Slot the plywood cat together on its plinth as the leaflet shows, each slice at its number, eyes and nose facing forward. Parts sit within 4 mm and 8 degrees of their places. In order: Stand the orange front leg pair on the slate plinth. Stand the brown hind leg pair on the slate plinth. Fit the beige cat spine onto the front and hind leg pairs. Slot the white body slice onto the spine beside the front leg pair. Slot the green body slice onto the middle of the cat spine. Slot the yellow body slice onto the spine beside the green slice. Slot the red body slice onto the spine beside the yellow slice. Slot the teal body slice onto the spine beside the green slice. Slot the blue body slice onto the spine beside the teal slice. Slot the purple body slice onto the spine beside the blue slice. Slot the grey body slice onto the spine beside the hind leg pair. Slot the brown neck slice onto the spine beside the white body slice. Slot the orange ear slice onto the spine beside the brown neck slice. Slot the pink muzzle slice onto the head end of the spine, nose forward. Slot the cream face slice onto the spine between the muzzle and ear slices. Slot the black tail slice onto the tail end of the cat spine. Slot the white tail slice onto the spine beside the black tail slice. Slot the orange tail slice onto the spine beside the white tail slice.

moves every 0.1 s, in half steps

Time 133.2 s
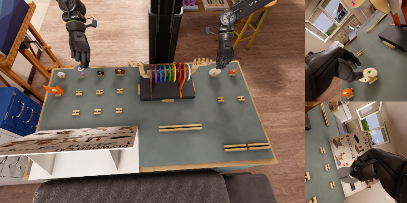C563 R435624352475587457553475419002t512533604i520546606m505547605r492535548l482534544e396559446 L582656378501598481494519598015t513475605i520447606m505447606r492466555l481466549e640576431

R575396511502460501500r500501499l500501499
R575396511501460503500e495458496
R577396511503460503500e500464489
R579398512503460503500e500466483
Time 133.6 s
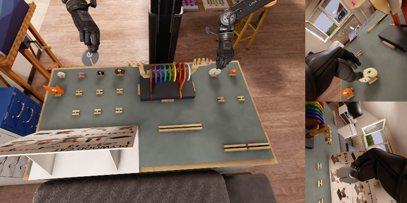C563 R451603354485587453574478436002t512533604i520546606m505547605r492536547l482535543e395552446 L582655378501598481494519598015t513475605i520447606m505447606r492466555l481466549e640576431

R584402512504458501500
R592412513504458501500
R602424515503460503500
R613444515503460503500
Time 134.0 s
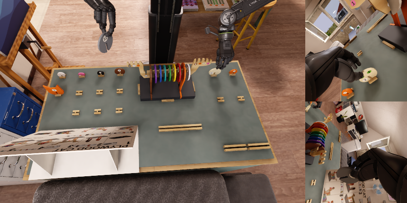C563 R468588356495588452588481456002t512533604i520546606m505547605r492536547l482535543e397548440 L582655378501598481494519598015t513475605i520447606m505447606r492466555l481466549e640576431

R617464514501460503500
R617496514502460501500
R613526515502460501500
R591564515504460501500e538516431
